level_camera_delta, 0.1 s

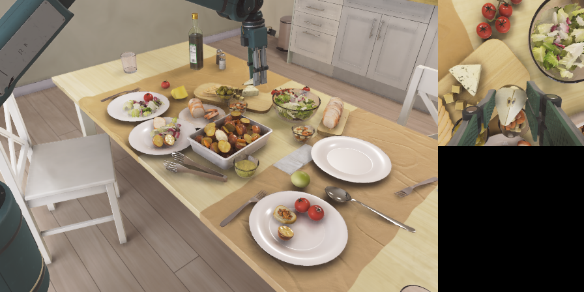R 159 610 1364, 11 99 -7, 39 -11 -91, 53. Camera 756, 0 58 82, 100 0 0

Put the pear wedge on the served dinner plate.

R457497471498505504499
